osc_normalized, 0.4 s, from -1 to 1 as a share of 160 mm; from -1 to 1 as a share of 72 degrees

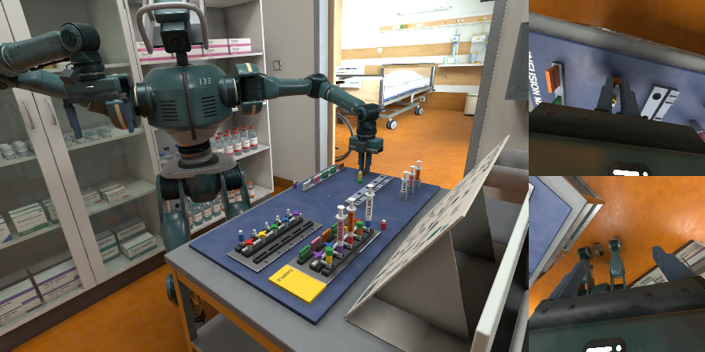R 361 -208 312, 0 0 -100, 0 -100 0, 110. L 217 593 35, 0 0 -100, 83 55 0, 13. Base. Camera 1189 12 465, -91 19 -37, 23 97 -7

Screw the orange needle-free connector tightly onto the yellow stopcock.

[0.000, 0.000, 0.000, 0.000, 0.000, 0.000, -1.00, 0.003, -0.003, 0.030, 0.000, 0.000, 0.000, 0.82, 0.000, 0.000, 0.000]
